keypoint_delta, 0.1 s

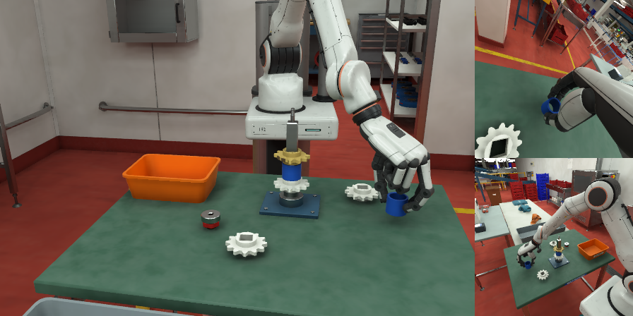R 352 460 949, -1 100 1, 75 2 -67, 37, tips 21 37 176, 34 95 178, 9 96 178, -14 61 79, -31 60 72. Base. Camera 517, -1 35 94, 100 2 0

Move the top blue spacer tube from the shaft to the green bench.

R498520502514501487492499506t502525493i498488497m499488496r500500500l501500500 B500500500
